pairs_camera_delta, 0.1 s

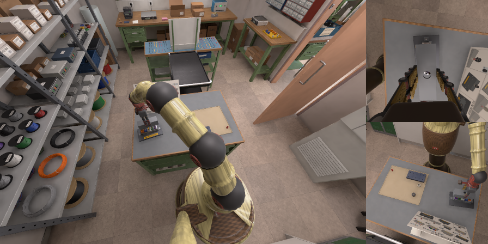R -293 -6 999, 1 54 84, -34 -79 51, 49. Base. Camera 1027, 1 -53 -85

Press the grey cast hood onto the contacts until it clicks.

position x=-16 y=+16 z=+17 rotation rx=+0.0 ry=-0.5 rz=-0.2 grip=-14 | base forward=+0 left=+0 turn_left=+0.0
